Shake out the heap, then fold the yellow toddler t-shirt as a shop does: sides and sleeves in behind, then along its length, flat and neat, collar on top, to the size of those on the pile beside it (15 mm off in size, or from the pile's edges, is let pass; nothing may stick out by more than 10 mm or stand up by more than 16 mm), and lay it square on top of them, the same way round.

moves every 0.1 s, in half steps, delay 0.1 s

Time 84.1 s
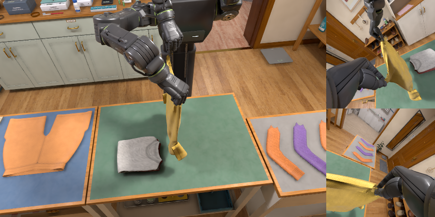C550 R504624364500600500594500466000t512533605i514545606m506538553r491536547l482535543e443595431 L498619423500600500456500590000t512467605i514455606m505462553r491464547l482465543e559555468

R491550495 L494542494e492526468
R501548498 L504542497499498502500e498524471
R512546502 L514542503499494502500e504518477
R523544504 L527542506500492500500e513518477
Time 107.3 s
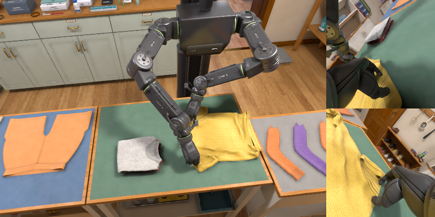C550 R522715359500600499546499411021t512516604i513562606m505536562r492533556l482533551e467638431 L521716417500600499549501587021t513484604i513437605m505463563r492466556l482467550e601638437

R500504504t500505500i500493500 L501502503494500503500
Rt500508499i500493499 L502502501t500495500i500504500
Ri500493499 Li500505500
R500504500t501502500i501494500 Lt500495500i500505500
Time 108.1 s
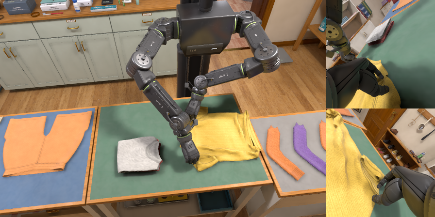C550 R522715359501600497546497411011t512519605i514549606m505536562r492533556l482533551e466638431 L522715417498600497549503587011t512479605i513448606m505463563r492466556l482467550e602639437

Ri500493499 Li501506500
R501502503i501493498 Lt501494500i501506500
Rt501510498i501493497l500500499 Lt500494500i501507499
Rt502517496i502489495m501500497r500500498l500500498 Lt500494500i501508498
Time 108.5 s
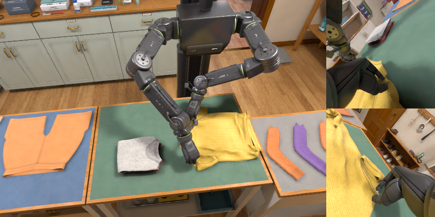C550 R522715359501600497546497411008t512519605i514541605m505536562r492533556l482533551e466638431 L521716417498600497549504587003t512474605i513453606m505463563r492466556l482467550e602639437

Rt502522494i503485493l501500498 Li501506498
R502502501r500500497l501500498 Lt501489497i502510497m500500499r500500499l500500499
Rm500500497l501500498 Lt502482493i503515493m500500497r500500497l501500498
Rt502521493i503485492r500500498l500500498 Lt503477491i504519490
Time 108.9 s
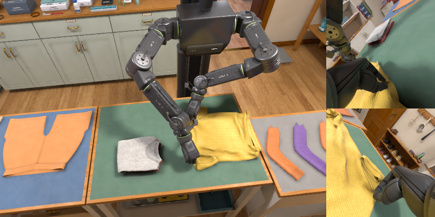C550 R522715359501600497546497411000t512524604i515536603m506536560r492533553l483533548e466638431 L521715417498600497549504587000t512472606i515459605m505463563r492466556l482467550e602639437

Rm500500497r500500498l500500498 Lm500500497r500500497l501500498
Rm500500497r500500498l500500498 Lm500500497l500500498
Rr500500498 Lr500500498l500500498
Rt502521493m500500498r500500498l500501498 Lm500500497r500500498l500500498
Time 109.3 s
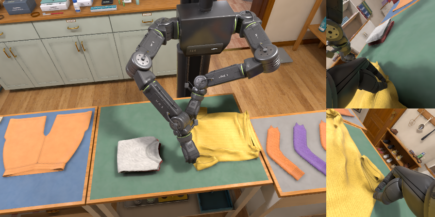C550 R522715359501600497546497411000t512525605i515536603m505537556r492533551l482533546e466638431 L521716417498600497549504587000t512471605i514459605m505463559r492466552l483467548e602639437

R502500501m500501498 L502498501r500500498
R503490502r499501498 L503488502m500500497r500500498l500499498
R503478502l500501499 L505478503r500500498
R505468503 L505470503m500500498r500499498l500499498
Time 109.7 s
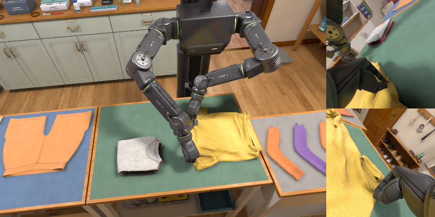C550 R522715359501600497546497411000t512525605i515536603m505537553r492533549l482534544e466638431 L522715417498600497549504587000t512471605i514459605m505463555r492466550l482467545e602638437

R507464504t502521493r500501499l500501499 L507466504m500499498
R509466505 L507466504
R507468504r500501500 L508466502r500499499l500499499
R508466502t502521493r500501500 L506466501
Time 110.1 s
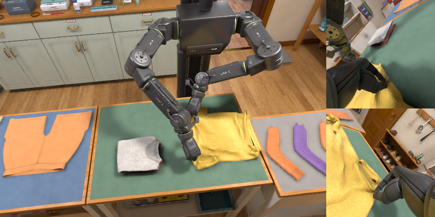C550 R523710359501600497546497411000t512525605i515537603m505538553r492535547l482535543e465635431 L522710417498600497549504587000t512471605i514459605m505462553r492466548l482466543e604635437

R505468503 L506470501
R505480503r500501499 L503480504r499499499
R503490504t502521493 L503490504
hold
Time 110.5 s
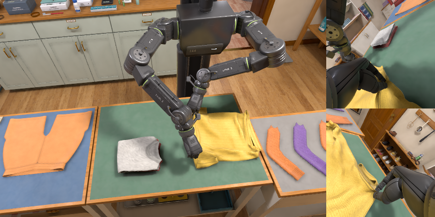C550 R523705359501600497546497411000t512525605i515537603m505538553r492535547l482535543e464633432 L523705417498600496550504587000t512471605i514459605m505462553r492465547l482465543e606632437

hold
hold
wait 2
R512476507 L513478501e511480504
R525454509501498498500 L525456500e525462509
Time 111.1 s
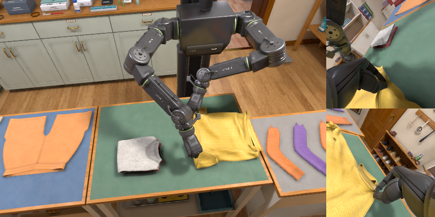C550 R524704359501600497546497411000t512526605i515537604m505538553r492536547l482535543e464633432 L523704417498600497549504587000t512471605i514459605m505462553r491464547l482465543e606631437

R536438513 L534438501e536452513
R540436515 L535436503e540454515
R539436512 L537438504e540456518
R540438511498500499500 L537440504
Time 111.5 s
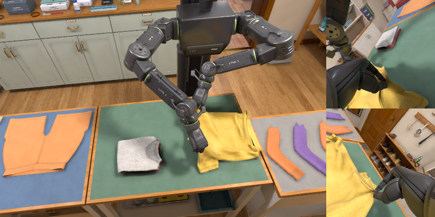C550 R529694361502600497547496412000t512526605i515537604m505538553r492536547l482535543e465628432 L529694417498600496549504587000t512471605i514459605m505462553r491464547l482465543e611624439

R541440509t502521493e523466499 L538442505500500500500
R543440510 L537440507499500502500
R545440509498500499500 L539442508
R545440509498500499500 L541444509499500502500
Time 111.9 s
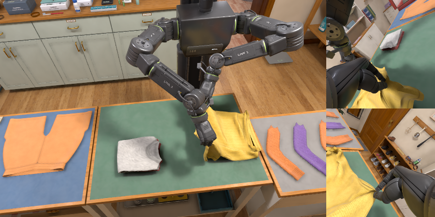C550 R536684362502600496547496412000t512526605i515538604m505538553r492536547l482535543e468622432 L535684418497600496549505587000t512471605i514459605m505462553r491464547l482465543e619617443

R546440507497500498500 L541444509497500501500
R546442507 L542444507e545466534
R546442507497500498500 L542444507
R545442509 L541446509499500502500
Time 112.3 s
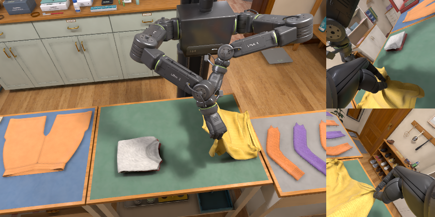C550 R544674363503600495547494412000t512526605i515538604m505538553r492536547l482535543e473618432 L543674419497600495549506587000t512471605i514459605m505462553r491464547l482465543e628612449

R547442510497500498500 L541444509497500501500
R547442510495500497500e533474502 L543446510497500501500
R547444510495500497500e535472503 L544446511497500501500
R548444513493500496500 L544446511496500503500
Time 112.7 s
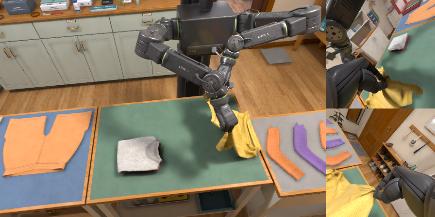C550 R553664365504600493546491412000t512526605i515538604m505538553r492536547l482535543e478614432 L550665420496600493549508587000t512471605i514459605m505462553r491464547l482465543e636607456

R548446513493500496500 L544446511
R548446513493500496500 L544446511496500503500
R548446513495500497500 L544446511497500501500
R546444512495500497500 L543446510496500503500e540492547
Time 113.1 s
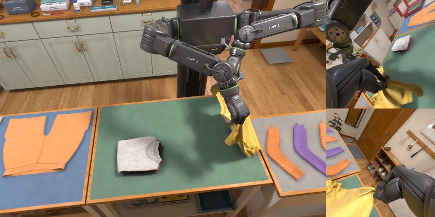C550 R561654366506599489546487412000t512526605i515538604m505538553r492536547l482535543e484609433 L558656422494599491549511586000t512471605i514459605m505462553r491464547l482465543e644605463

R546442512493500496500 L542444512
R543442513493500496500 L539444512497500501500
R540442511493500496500 L537442511496500500500
R537440511495500497500 L534442510496500500500
